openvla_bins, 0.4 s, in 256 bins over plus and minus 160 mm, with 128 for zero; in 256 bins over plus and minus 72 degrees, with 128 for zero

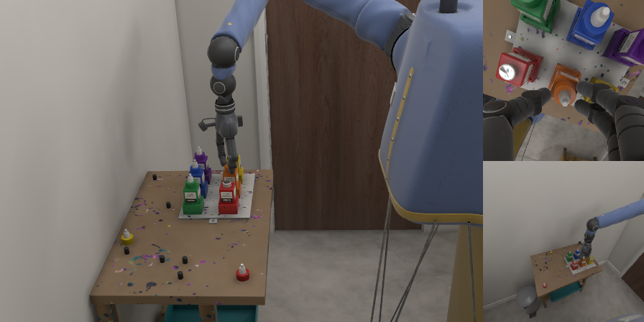R -37 7 1777, 6 89 46, -23 -44 87, 35, tips 0 -29 176, 15 28 178, -15 28 178. Base. Camera 946, -6 -89 -46

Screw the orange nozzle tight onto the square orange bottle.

128 129 128 127 120 124 59 128 128 128 128 128 128 128 128 128 128 128 128
